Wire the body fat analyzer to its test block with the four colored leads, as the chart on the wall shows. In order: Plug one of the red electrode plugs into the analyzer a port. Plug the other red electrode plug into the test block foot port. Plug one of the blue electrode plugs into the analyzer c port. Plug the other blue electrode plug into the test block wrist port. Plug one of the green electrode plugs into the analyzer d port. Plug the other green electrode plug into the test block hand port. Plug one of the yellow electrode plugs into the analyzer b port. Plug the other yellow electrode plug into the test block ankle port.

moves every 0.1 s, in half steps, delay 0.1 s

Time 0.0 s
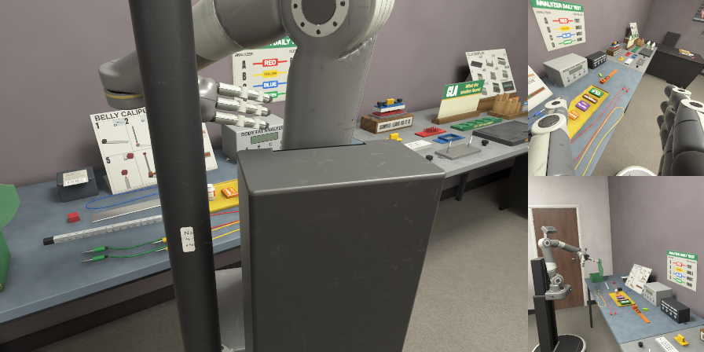C525 R480554458558537573580490441152t500408676i530590678m500590678r470590678e519498356

hold
Ri500503499r500503499
Ri500513494r500513494
Ri500520490r500520490
Ri500527483r500527483
Ri500521485r500521485
Ri500514489r500514489
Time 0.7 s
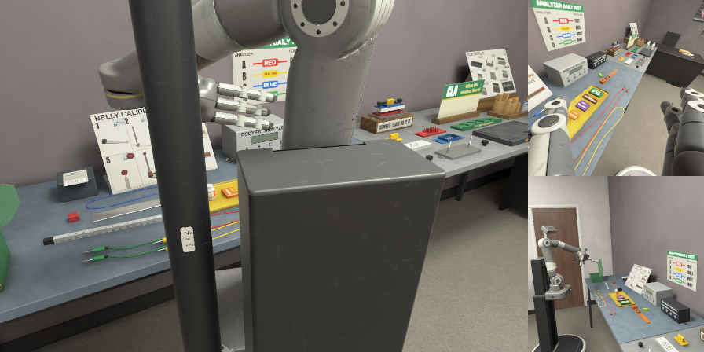C525 R480554458558537573580490442152t500407676i530614665m500590678r470614665e519498356

Ri500507494r500507494
hold
hold
hold
Re507498510
hold
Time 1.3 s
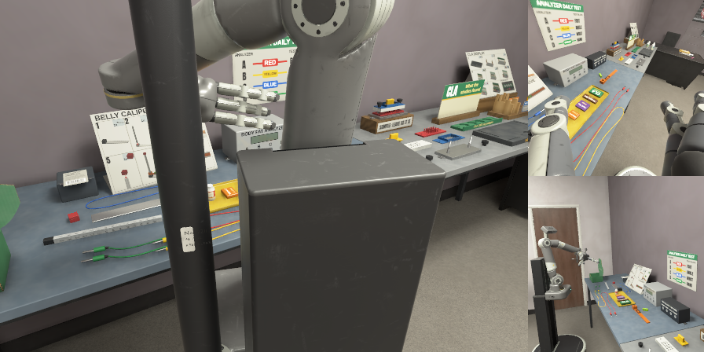C525 R480554458558537573580490441152t500407676i530624657m500590678r470624657e520497357

Re509498513
hold
hold
hold
hold
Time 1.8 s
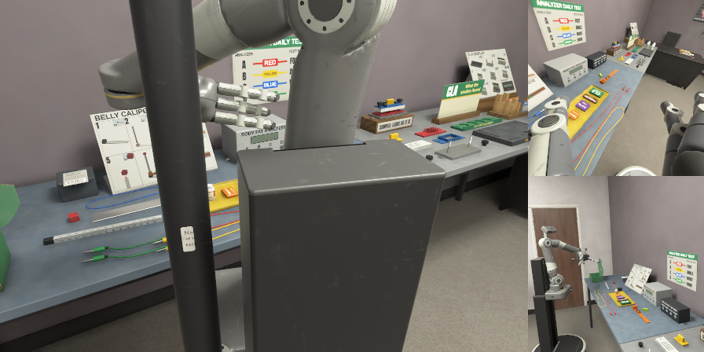C525 R480554458558537573581490442152t500407676i530625657m500590678r470625657e521497359

B500500501
B501500504
B502500510
B502500516
B503500522
B504500527
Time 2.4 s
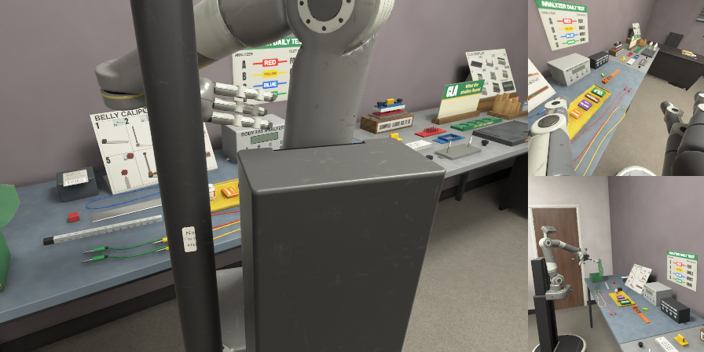C525 R476554458555537575583490444152t500407676i530625657m500590678r470625657e520497360

B505500533
B506500538
R499500498 B507500543
B507500548
B508500553
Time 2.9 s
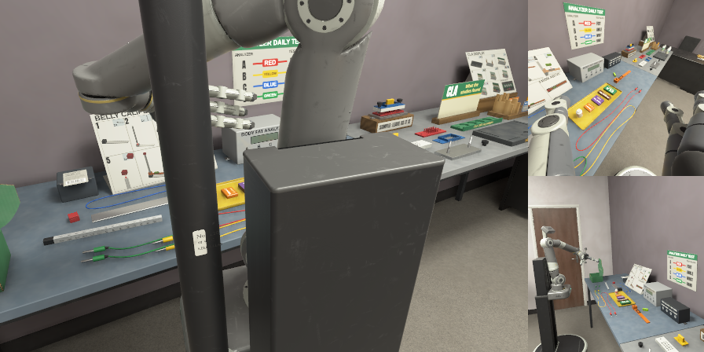C525 R464554455545537581589490455152t500407676i530625657m500590678r470625657e519497364

B509500557
B510501561
B510501565
B510501568
B511501572
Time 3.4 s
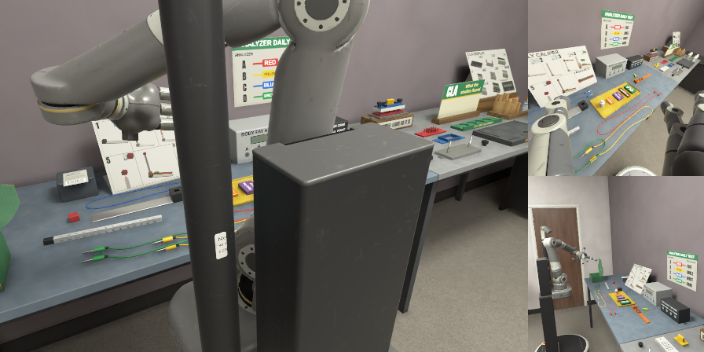C525 R442554446526537589597490476152t500407676i530625657m500590678r470625657e517497370

B512501575
R498500501 B512501577
B512501579
B512501581
B513501582
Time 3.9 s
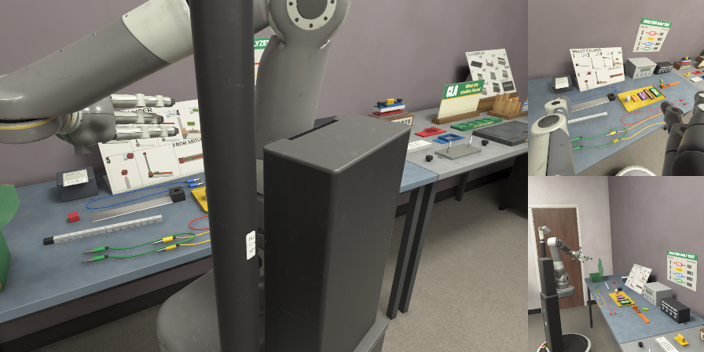C525 R417554428499537593599490505152t500407676i530625657m500590678r470625657e511497376

B513501584
B513501585
B513501584
B513501584
R500500500 B513501583
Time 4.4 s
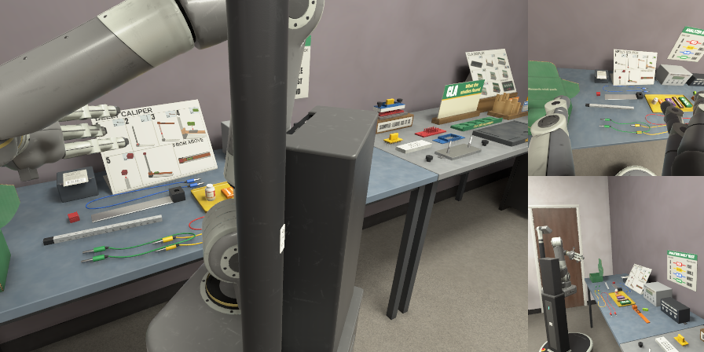C525 R396554398467537587592490539152t500407676i530625657m500590678r470625657e501497382

B513501583
B512501581
B512501580
B512501577
B512501574
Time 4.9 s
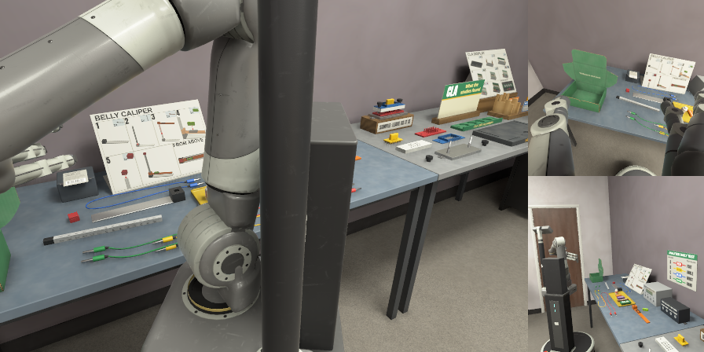C525 R388554369444537574577490563152t500407676i530625657m500590678r470625657e494497384

B511501572
B510501569
B510501565
B510501561
B509501557
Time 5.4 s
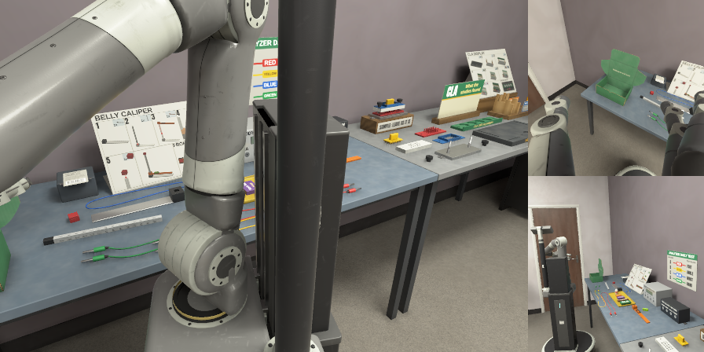C525 R388554341426537556557490582152t500407676i530625657m500590678r470625657e485497383

B508501552
B507501548
B506501543
B506501538
B505501533
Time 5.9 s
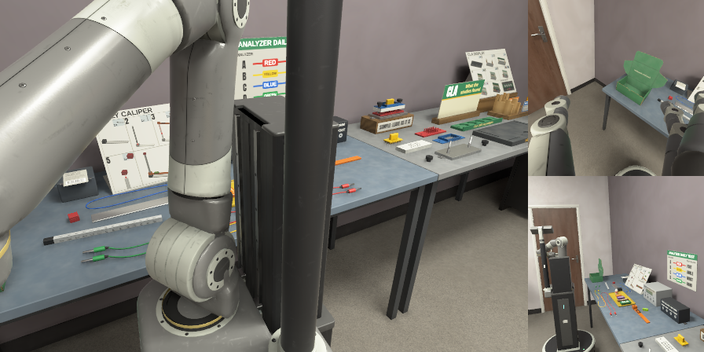C525 R393554319416537539538490592152t500407676i530625657m500590678r470625657e479497381

R498500501 B504501527
B503501521
B503501516
R499500503 B502501511
hold
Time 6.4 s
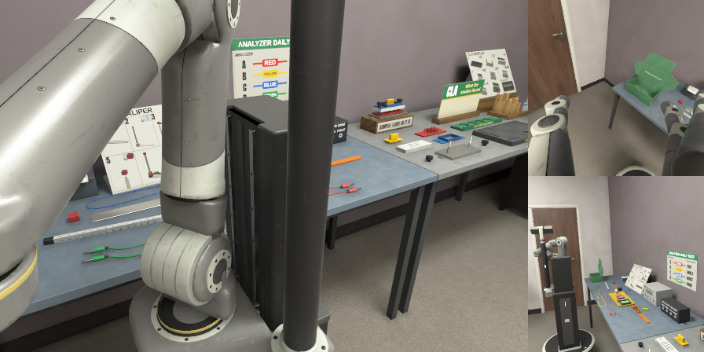C525 R396554311413537532531490595152t500407676i530625657m500590678r470625657e477497381

B498501501
B493501501
B487501501
B482500503
B477500504
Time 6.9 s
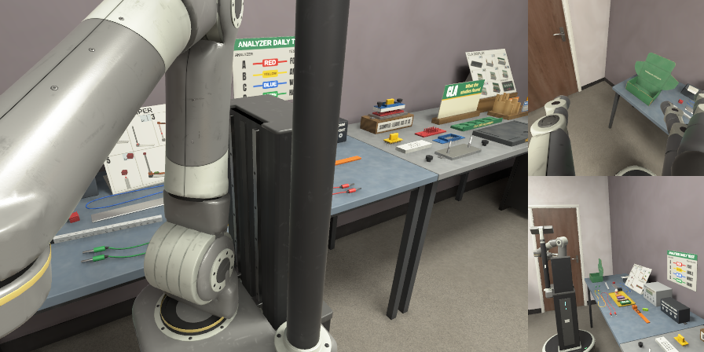C525 R398554313413537532531490595152t500407676i530625657m500590678r470625657e480497382

B472500504
B467500504
B462500505
B457500505
B453500505
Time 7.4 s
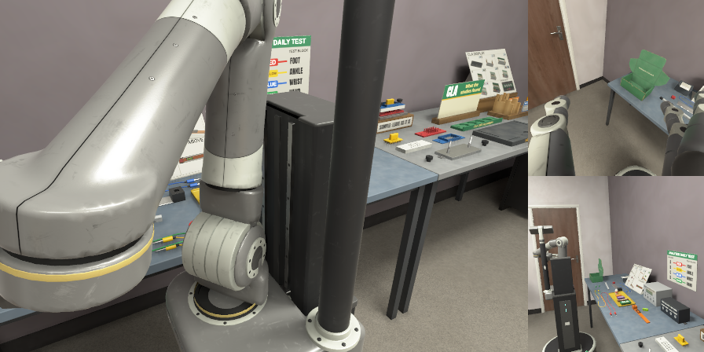C525 R412554321413537532531490595152t500407676i530625657m500590678r470625657e494497390

B449499504
B445499504
B441499502
B438499502
B436499501
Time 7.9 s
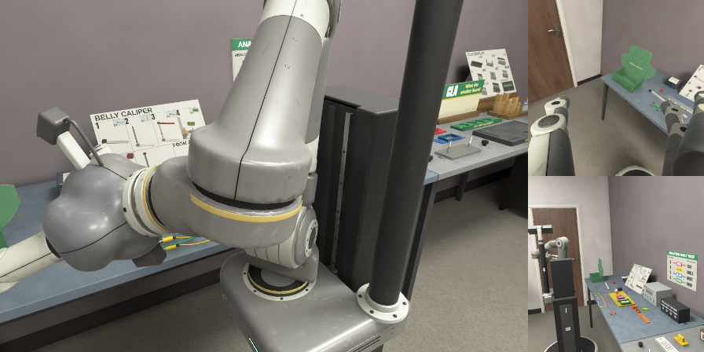C525 R441554336412537532530490595152t500407676i530625657m500590678r470625657e526497407

B433499500
B431499500
B429499499
B428500498
B428500498
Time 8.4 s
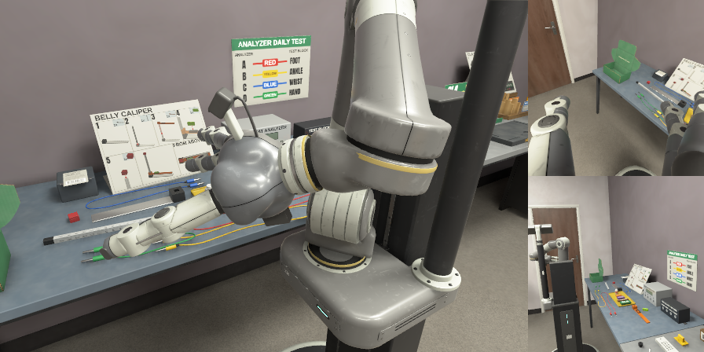C525 R471554352412537531530490595152t500407676i530625657m500590678r470625657e552497422

B427500500
B427500500
B427500499
B428500499
B429500500
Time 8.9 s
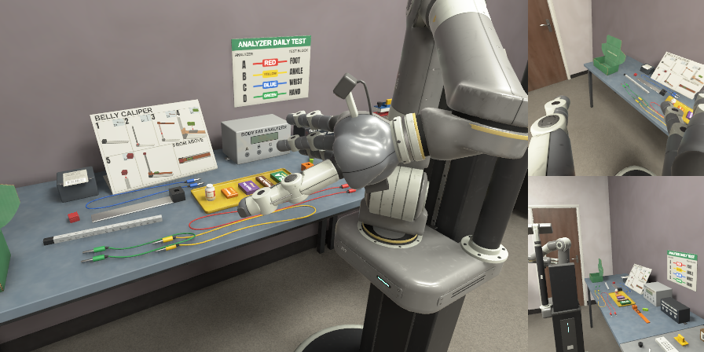C525 R510554374412537532530490595152t500407676i530625657m500590678r470625657e594497445

B431500500
B433500500
B435500500
B438500500
B441500499
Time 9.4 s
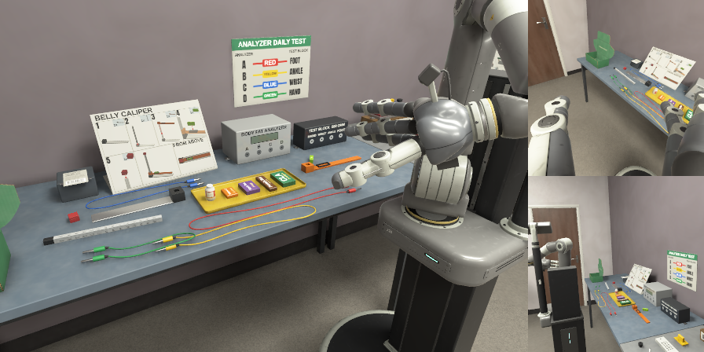C525 R539554390412537532530490595152t500407676i530625657m500590678r470625657e620497460

B445500499
B449500500
B453500500
B457500500
B461500500
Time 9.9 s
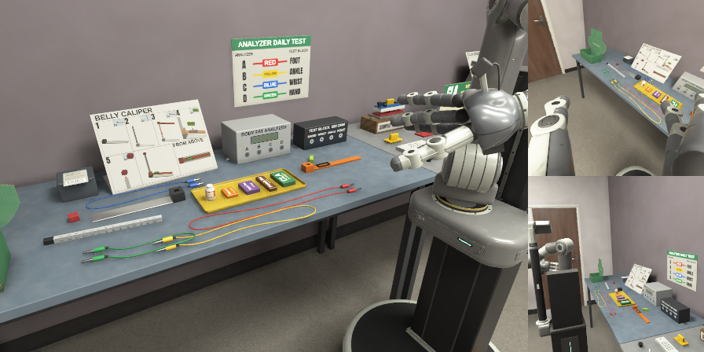C525 R567554406412537532530490595152t500407676i530625657m500590678r470625657e650497477

B466500500
B472500500
B477500500
B482500500
B487500500
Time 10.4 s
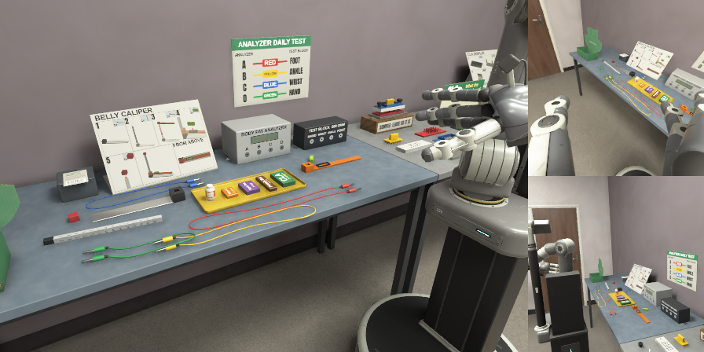C525 R582554414412537532530490595152t500407676i530625657m500590678r470625657e664497484

B493500500
hold
hold
hold
hold
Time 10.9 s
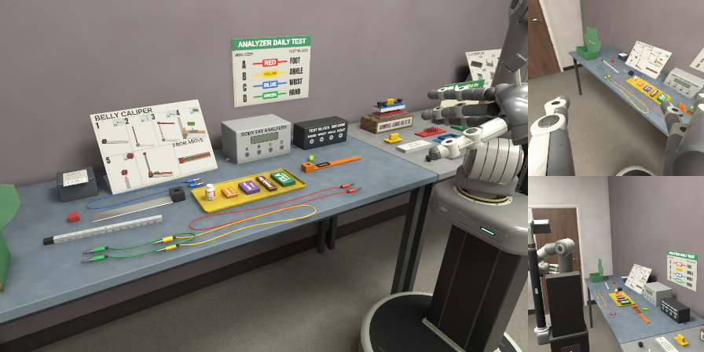C525 R584554415412537532530490595152t500407676i530625657m500590678r470625657e665497485

R485518501501500493500t500507500m500494500
R468538502504500485500t500512500m500488500
R450558502505500478500t500511500m500489500
R439574503506498471500t500509499m500490499
R428586504507496463500t500507499m500489499
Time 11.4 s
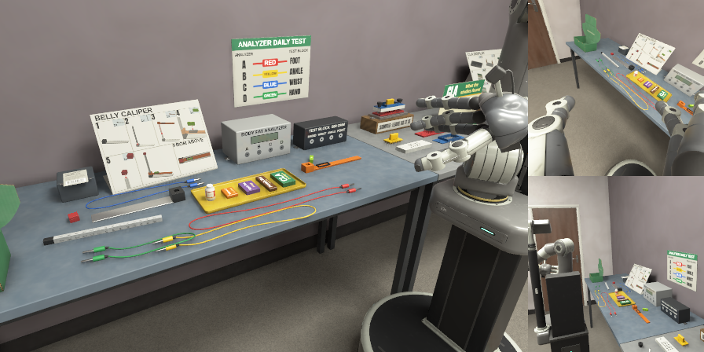C525 R578562415417544533529485594138t500418677i530625657m500579679r470625657e663497481

R422592509505496460500t500507500m500489500
R422592523505496460500t500507500m500488500
R427592538504494458500t500507500m500488500
R433588555503494456500t500508500m500488500
R440582569504494458500t500508499m500488500
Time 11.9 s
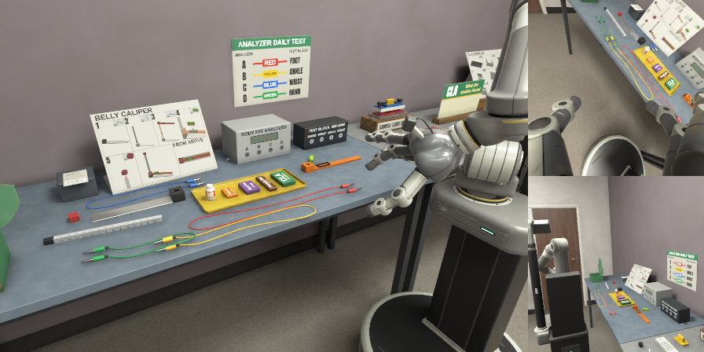C525 R557587420437569535518469593110t500428676i530625657m500562678r470625657e653496468

R446576580502492459500t500508500m500488499
R455574589499492458500t500509500m500488494
R466566599500492460500t500509500m500488488
R479558606501492462500t500510500m500487484
R494550614499494462500t500510499m500489488
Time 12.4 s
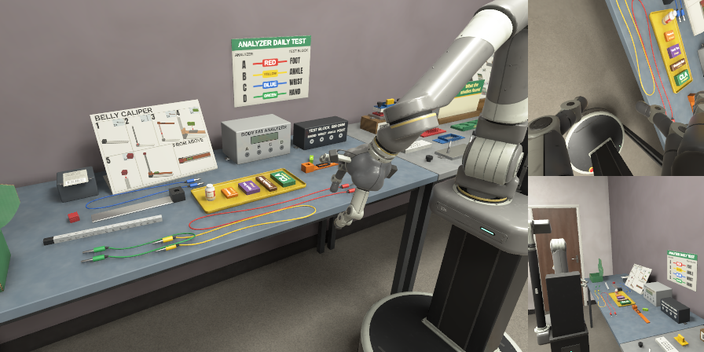C525 R544609443466587535498462593078t500440676i530625657m500541672r470625657e641497460

R504544616498494465500t500510499m500490494
R511540617498494465500t500512492m500491499
R515538617498494465500t500512487m500495500
R526532616499492467500t500512484m500496500
R537526616498492470500t500511489
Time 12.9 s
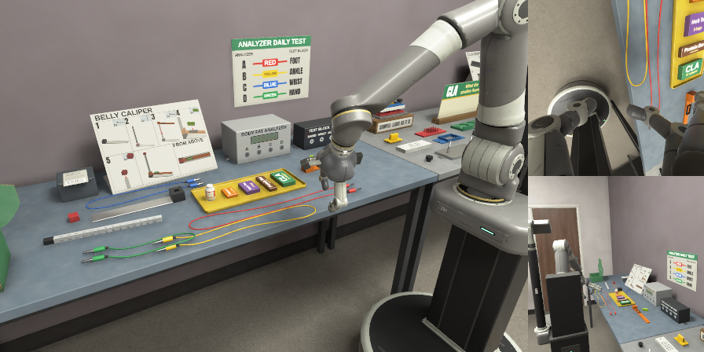C525 R546622475496594534480466592045t500457669i530625657m500526660r470625657e629500459

R548518612497494470500t500509494
R554514610498496472500t500507498
R557512608499496471500t500505500
R558512605499494471500t500505501
R555512598497494475500t500504500i500499501m500497499r500499501
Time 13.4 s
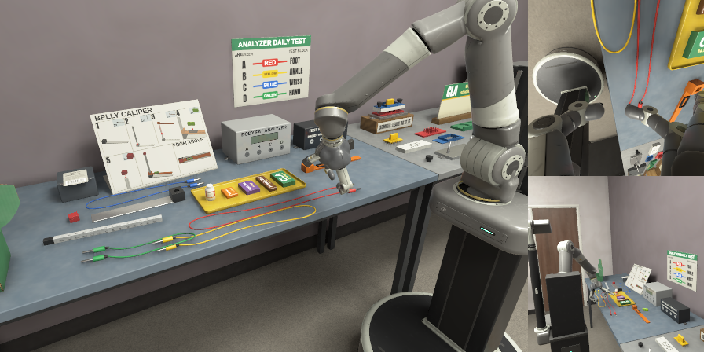C525 R559627506521593532466476591030t500471657i530625657m500524660r470625657e620502464

R550510589497496477500t500502500i500501500m500499500r500501500
R538508568500498482500t500502499i500498502m500495498r500498502
R526506548500498487500t500501500i500499500m500501500r500499500
R513502522i500500499r500500499
R505500506i500504496r500504496
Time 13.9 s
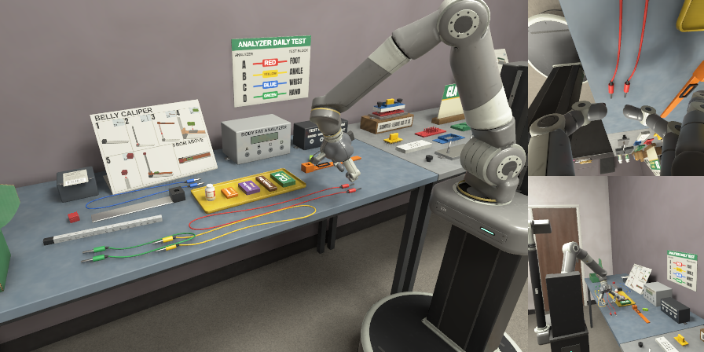C525 R571630527537588530459486590023t500474657i530622660m500521659r470622660e612506469

Ri500503497r500503497
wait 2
Ri500503497r500503497
Ri500503497r500503497
Ri500503497r500503497
Ri500503497r500503497
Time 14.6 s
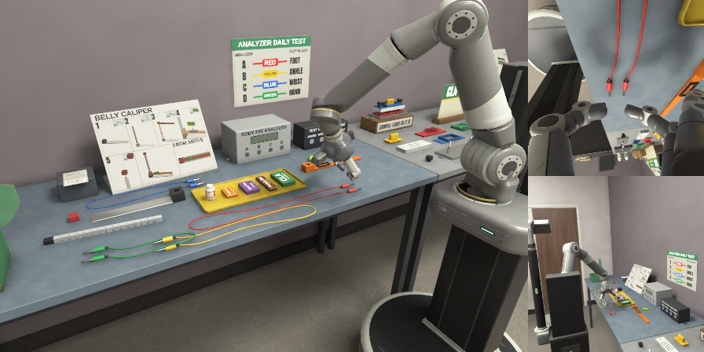C525 R572630528538587531459486590025t500474658i530617663m500523660r470617663e612506469

hold
R500504500i500505496r500505496
R504518500
R511538499i500506495
R515556499i500505496r500505496
R516564501i500504496r500504496
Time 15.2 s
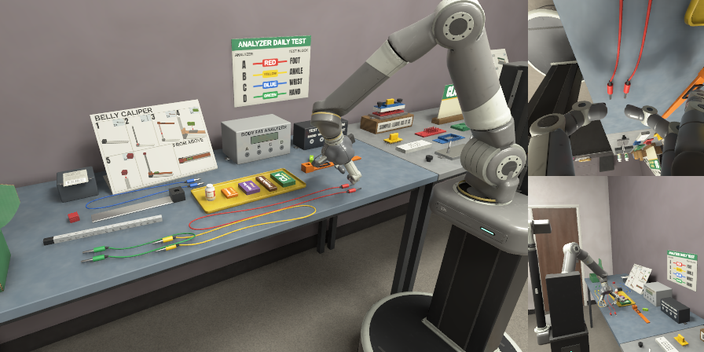C525 R573634528538587531459486590025t500475658i530620661m500523660r470620661e609507469

R514554502
R511540504
R507526505498502501500
R504514505i500501499r500501499
R504510503
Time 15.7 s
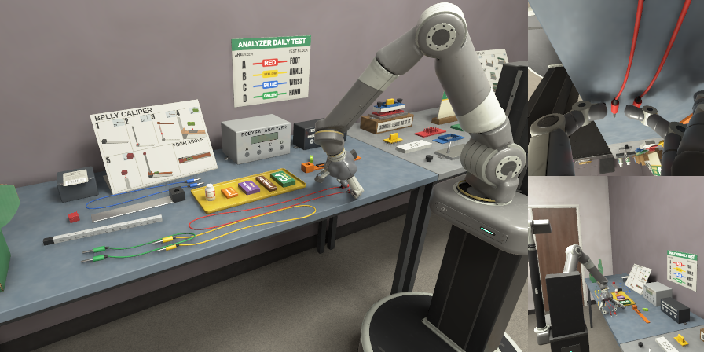C525 R576647529538587530460486590025t500475658i530624657m500523660r470624657e601512470

R503510501
hold
Rt500499501
hold
Rm500501501
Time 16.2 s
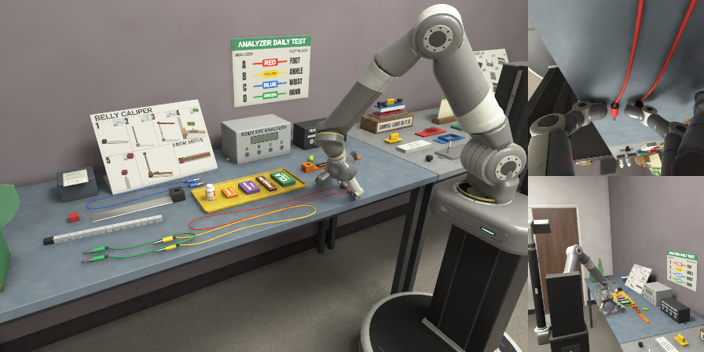C525 R577649529538588530460487591025t500475657i530625657m500523659r470625657e601512470

hold
hold
R498502501t500504501m500496501
R497500499
R497498499t500504500m500495500
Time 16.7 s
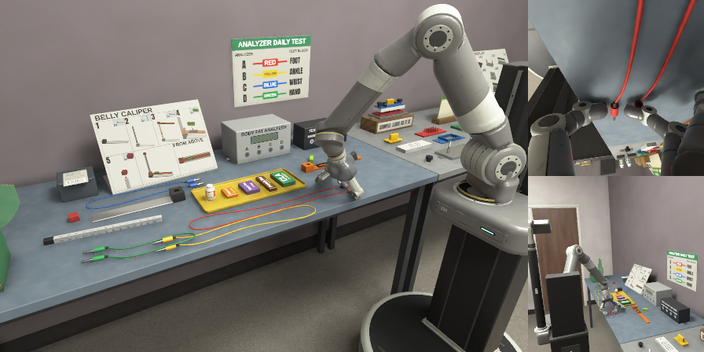C525 R577649529538588530460487591022t500476658i530625657m500521660r470625657e601512470

R500496500t500504500m500495500
R500496500m500495500
Rt500503500m500495500
Rt500504500m500495500
Rt500504500m500495500
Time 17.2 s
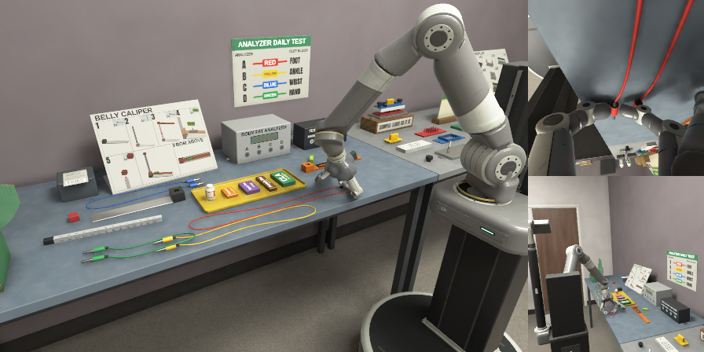C525 R576648529538588530460487591010t500481658i530625657m500514660r470625657e601512470

Rt500504500m500495500
Rt500500499m500499499
Rt500506495i500497503m500488492r500497503
Rt500513491i500494505m500478485r500494505
Rt500519488i500493506m500472479r500493506
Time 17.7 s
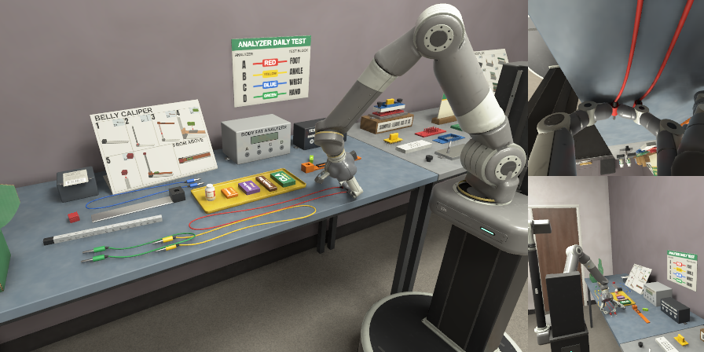C525 R576648529538587530460487591006t500482658i530623658m500512660r470623658e601512470

Ri500492506r500492506
Rt500520487i500492506m500471479r500492506
Ri500492506r500492506
Rt500521486i500492505r500492505
Ri500492505m500472480r500492505
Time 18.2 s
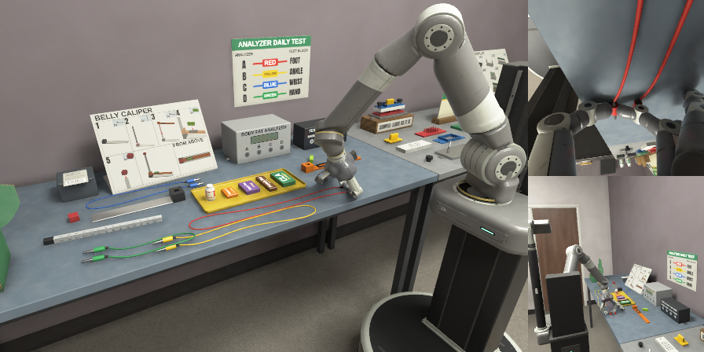C525 R576648529538588530460487591005t500482659i530611667m500511660r470611667e601512470

Rt500521485i500492505r500492505
Ri500492505r500492505
Ri500492505r500492504
hold
R502500499r500496502
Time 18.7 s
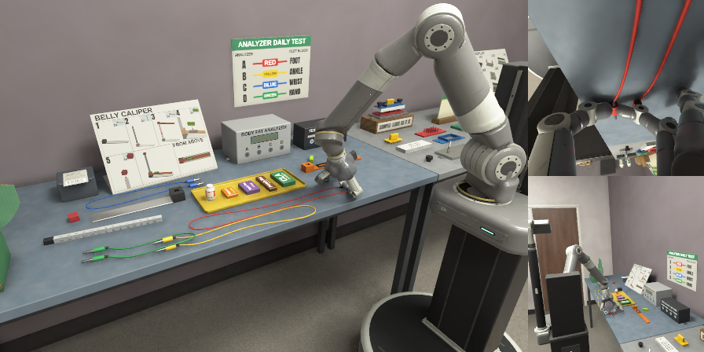C525 R576648529538588530460486591005t500482660i530605672m500511660r470598675e601512470

R502494499i500494503r500497501
R502484499
R500472500
R498460501500498500500i500496502m500472481
R487442506496490506500
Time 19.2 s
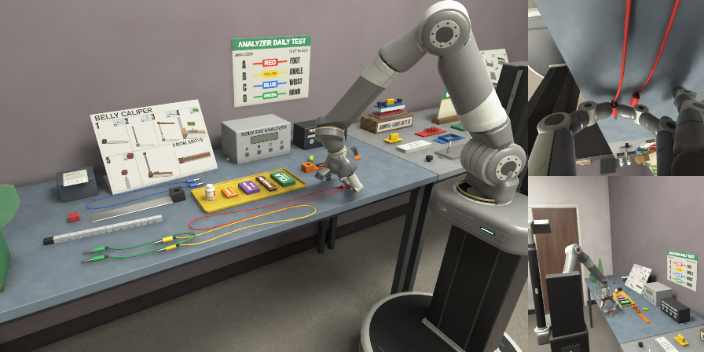C525 R576643529538588530460486590005t500482660i530599674m500511660r470595676e604510470

R477428511492482515500
R461424521488470526500
R447426528486460536500
R441428529490454538500
R441430529493452541500
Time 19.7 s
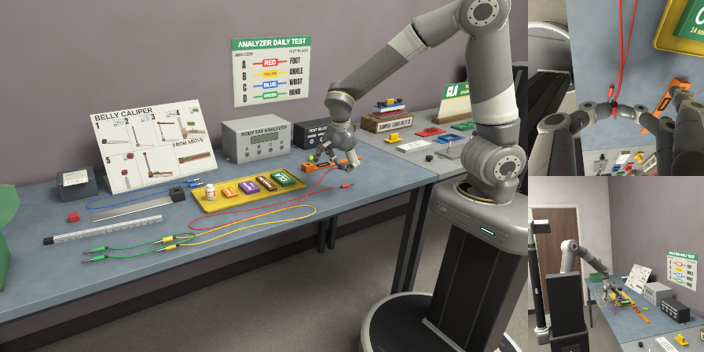C525 R565624534509596528440483578005t500482660i530596676m500511660r470595676e625500474

R434434533499450538500
R425438537503450534500
R413450540510450524500
R404462545515450513500
R396474547517452503500
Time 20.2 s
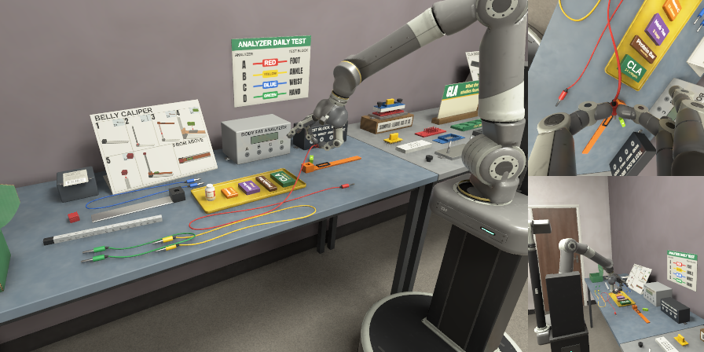C525 R544607544470592524418462542005t500482660i530596676m500511660r470595676e638497477

R391484547518456496500
R391488547521456492500
R391488547522456489500
R393490550522456489500
R398498555522454491500
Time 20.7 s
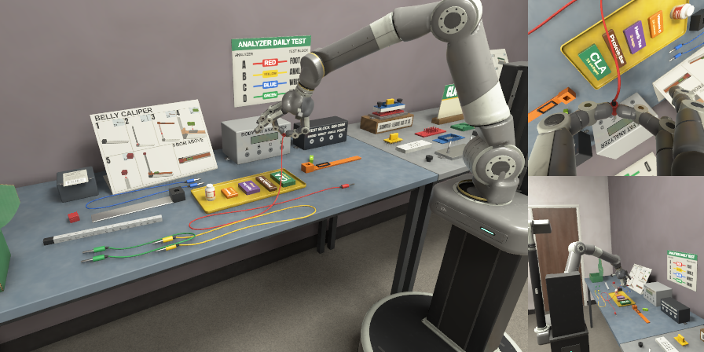C525 R514602556465590526406465497005t500482660i530596676m500511660r470595676e616505483

R413514563522454491500t500521484i500499500m500473482
R429528568522458491500
R449536563519466493500
R467534550513474496500
R485520528508486498500
